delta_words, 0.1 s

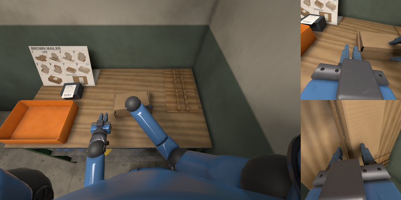R -95 707 410, -6 91 42, -12 -43 90, 58. L -272 672 339, -14 34 93, 99 8 12, 15. Base. Head -3 56. Camera 1625, 0 83 56, 100 0 0

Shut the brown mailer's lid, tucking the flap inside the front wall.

R down 19 tipaway 0 close 1 L right 0 B500500500
